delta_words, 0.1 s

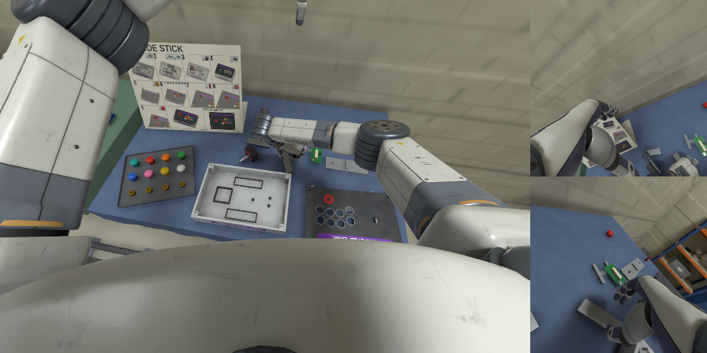R 99 657 448, 0 100 -1, 99 0 16, 44, tips 15 17 125, 24 76 125, 6 77 125, -10 40 66, -21 39 60. L 65 187 509, 0 100 0, 5 0 -100, 96, tips 15 12 123, 21 -106 124, 4 -106 125, -13 -107 122, -28 -104 102. Base. Head -3 62. Camera 729, 0 88 47, 100 0 0

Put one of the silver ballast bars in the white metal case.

R left 4 down 14 away 1 tipaway 1 cw 1 open 1t500500500r500500499l500500500 L right 1 near 1 B500500500
